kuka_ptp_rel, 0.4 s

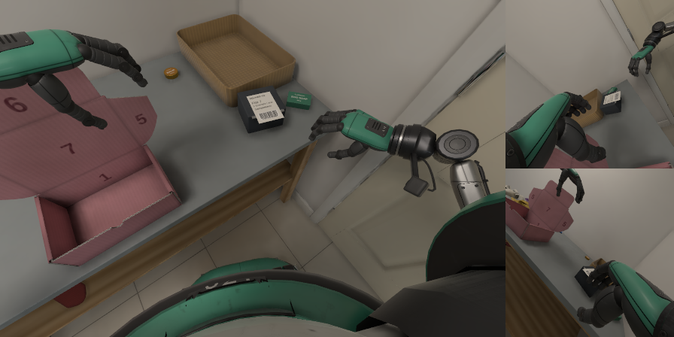R joints -24 26 29 131 87 -61 -52, 376 -249 896, 35 35 -87, 62 61 50, 49, tips 15 15 124, 21 79 125, 4 79 126, -13 79 121, -28 81 110. L joints 23 55 -1 135 84 -66 -9, 416 137 1055, 21 -31 -93, -53 76 -37, 77, tips 15 -1 124, 21 -93 126, 4 -93 125, -13 -93 122, -27 -94 108. Torso joints 250. Base. Camera 122 -15 1286, 49 -12 -86, -20 -98 2

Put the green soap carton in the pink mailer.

R: PTP_REL {A1 -0.14, A2 -0.06, A3 0.00, A4 0.30, A5 -0.16, A6 0.06, A7 0.12}
R: GRIP(49.2)
L: PTP_REL {A1 -0.37, A2 0.07, A3 0.48, A4 0.02, A5 0.26, A6 0.02, A7 -0.22}
SET_base({forward 39.9, left -38.3, turn_left -10.20})
